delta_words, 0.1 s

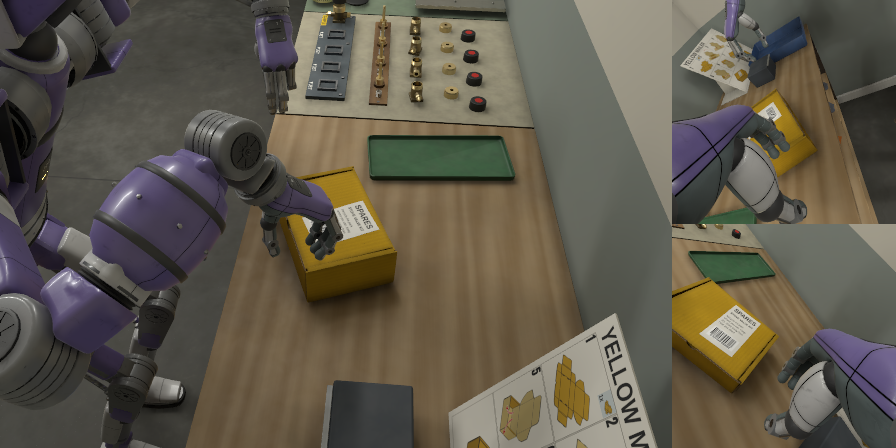R -54 614 566, -13 99 -6, 91 14 39, 40, tips 15 20 125, 21 75 125, 4 75 125, -13 75 122. L -112 619 945, -2 100 5, -27 -6 96, 60, tips 15 -9 124, 24 -85 125, 6 -85 125, -10 -40 66. Base. Camera 813, 1 71 70, 100 -1 0

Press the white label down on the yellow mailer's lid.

done
